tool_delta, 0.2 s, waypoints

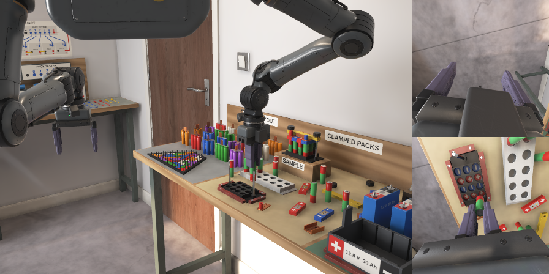R 143 411 1160, 0 100 0, 84 0 54, 17. L -395 339 1114, 0 100 0, 98 0 18, 94. Base. Camera 523, -1 27 96, 100 2 0

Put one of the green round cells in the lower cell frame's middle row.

R499482518501500497492 L500500499 B500500500
